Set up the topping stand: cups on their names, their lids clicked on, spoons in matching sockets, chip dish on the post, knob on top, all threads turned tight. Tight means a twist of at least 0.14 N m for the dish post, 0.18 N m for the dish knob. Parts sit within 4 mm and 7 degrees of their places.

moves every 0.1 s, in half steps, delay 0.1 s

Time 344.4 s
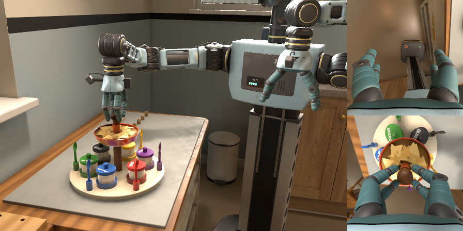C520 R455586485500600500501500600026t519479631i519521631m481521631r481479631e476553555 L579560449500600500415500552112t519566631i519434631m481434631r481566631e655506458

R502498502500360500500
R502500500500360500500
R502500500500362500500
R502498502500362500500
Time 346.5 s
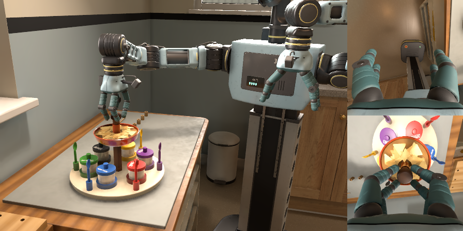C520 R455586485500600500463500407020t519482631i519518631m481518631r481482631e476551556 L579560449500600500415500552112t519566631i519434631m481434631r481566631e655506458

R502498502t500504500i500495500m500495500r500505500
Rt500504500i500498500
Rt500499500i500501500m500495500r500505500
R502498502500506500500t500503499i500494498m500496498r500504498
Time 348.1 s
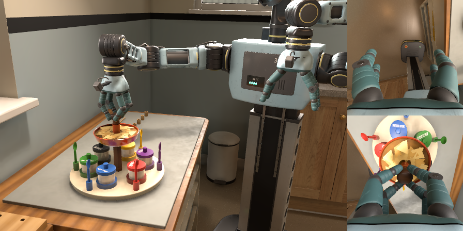C520 R455587485500600500414500551008t519488630i519512630m481508629r481490630e476552556 L579560449500600500415500552112t519566631i519434631m481434631r481566631e655506458

R500498502500638502500
R500498502500638502500
R500498502500640502500
R500498502500640500500
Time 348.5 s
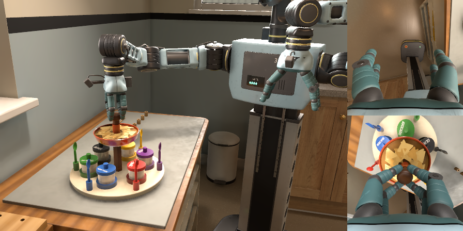C520 R455587485500600500475500597008t519488630i519512630m481508629r481490630e476552556 L579560449500600500415500552112t519566631i519434631m481434631r481566631e655506458

R500498502500640500500
R500498502500640500500
R500498502500640500500
R500498502500640500500e500498498
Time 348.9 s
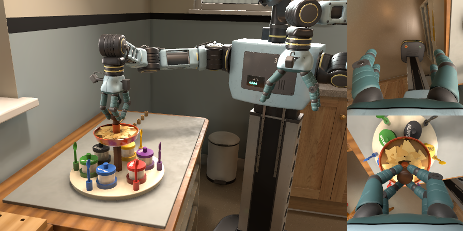C520 R455587485500600500550500586008t519488630i519512630m481509629r481490630e476553555 L579560449500600500415500552112t519566631i519434631m481434631r481566631e655506458

R500498504500640500500
R500498504500640502500
R500498504500640500500
R500498504500640500500
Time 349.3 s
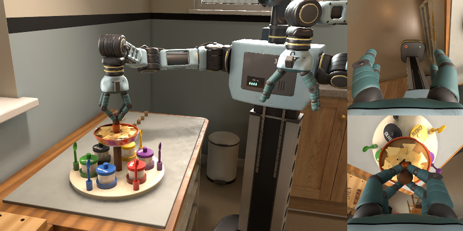C520 R455587485500600500597500525008t519488630i519512630m481509629r481490630e476553555 L579560449500600500415500552112t519566631i519434631m481434631r481566631e655506458

R500498504500640500500
R500498504500640500500
R500498504500640500500
R502498504500640500500
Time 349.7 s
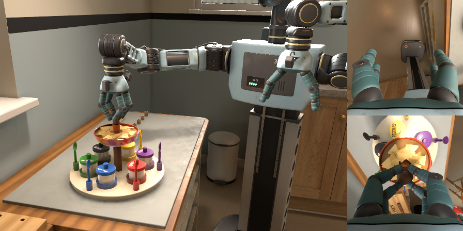C520 R455587485500600500586500450008t519488630i519512631m481509629r481491630e476554555 L579560449500600500415500552112t519566631i519434631m481434631r481566631e655506458

R502498504500640500500
R502498504500634500500
R502498502500596500500i500479489m500485493
R502498502500554500500
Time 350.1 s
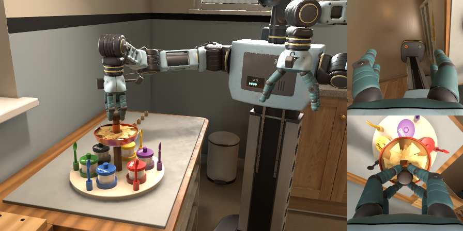C520 R455587485500600500526500403008t519488630i519512631m481509629r481491630e476555555 L579560449500600500415500552112t519566631i519434631m481434631r481566631e655506458

hold
Rt499508497i500485493m500492497r500511495
hold
hold
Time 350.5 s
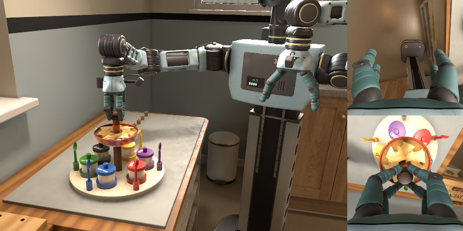C520 R455587485500600500503500400008t519488630i519512631m481509629r481490630e476555555 L579560449500600500415500552112t519566631i519434631m481434631r481566631e655506458

Rt500504498i500492496m500495498r500506497
R502498502500498500500t500501500i500499500m500499500r500501500
Rt500498500i500502500m500502500r500498500
R502498502500490500500t500496500i500504500m500504500r500496500
R502500502500456500500t499493500i500507500m500509500r500492500
R502500502500414500500t499492501i500507500m500511501r500490501
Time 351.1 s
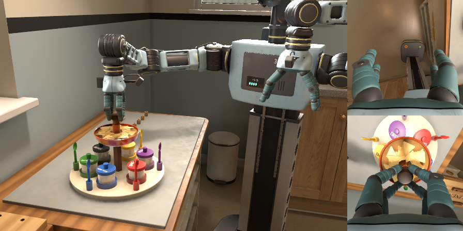C520 R455587485500600500504500400013t519486630i519515631m481511630r481488630e476555555 L579560449500600500415500552112t519566631i519434631m481434631r481566631e655506458

R504500502500384500500t499495501i500506500m500511501
R504498502500368500500t500498501i500503500m500505501r500496501
R504498500500364502500i500501500m500501500r500499500
R502498500500362502500t500501500i500499500m500499500
